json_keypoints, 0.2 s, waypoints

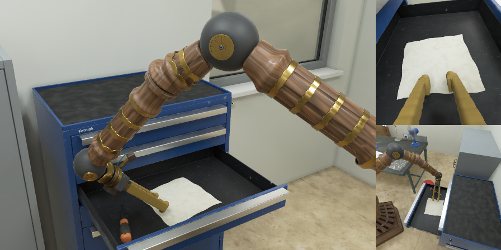R 862 -311 692, -44 -55 -70, -78 62 0, 41. Camera 508 754 1472, 21 -89 -40, -97 -23 1
{"arm": {"points": [915.1, -244.0, 776.7, 885.9, -329.7, 692.2, 838.1, -291.5, 692.2]}}

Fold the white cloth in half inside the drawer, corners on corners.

{"arm": {"points": [914.8, -243.9, 773.7, 886.0, -329.5, 689.0, 838.1, -291.4, 688.8]}}
